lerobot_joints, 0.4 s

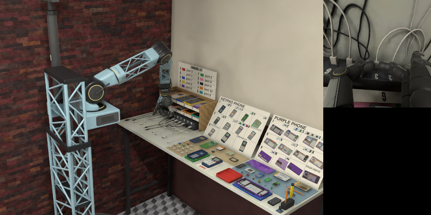R joints 3 68 38 84 -58 39 -43, 804 290 32, 13 7 -99, -20 98 5, 7, tips 0 -17 159, 30 103 173, 0 13 161, -30 95 176. Torso joints 654. Camera -784 -1840 1063, 55 76 -34, 81 -58 1
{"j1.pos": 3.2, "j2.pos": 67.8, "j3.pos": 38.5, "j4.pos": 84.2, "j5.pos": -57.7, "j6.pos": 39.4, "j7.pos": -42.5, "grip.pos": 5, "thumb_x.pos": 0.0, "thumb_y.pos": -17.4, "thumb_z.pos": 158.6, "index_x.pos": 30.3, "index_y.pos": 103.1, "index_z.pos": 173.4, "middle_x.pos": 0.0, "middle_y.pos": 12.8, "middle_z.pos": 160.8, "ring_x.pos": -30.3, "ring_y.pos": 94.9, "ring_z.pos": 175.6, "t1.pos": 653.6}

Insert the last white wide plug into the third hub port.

{"j1.pos": 2.8, "j2.pos": 68.0, "j3.pos": 38.2, "j4.pos": 83.8, "j5.pos": -57.5, "j6.pos": 39.5, "j7.pos": -41.7, "grip.pos": 5, "thumb_x.pos": 0.0, "thumb_y.pos": -18.4, "thumb_z.pos": 158.7, "index_x.pos": 30.3, "index_y.pos": 103.4, "index_z.pos": 172.7, "middle_x.pos": 0.0, "middle_y.pos": 13.2, "middle_z.pos": 161.4, "ring_x.pos": -30.3, "ring_y.pos": 94.7, "ring_z.pos": 175.9, "t1.pos": 653.6}
